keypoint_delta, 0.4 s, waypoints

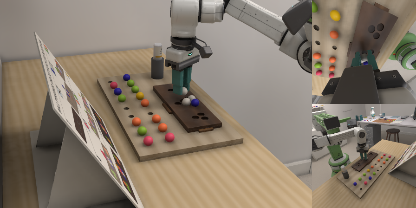R 78 465 1053, 0 100 0, 66 0 75, 23. Camera 532, 1 44 90, 100 -1 0

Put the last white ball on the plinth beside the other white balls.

R500515500502500503497501497
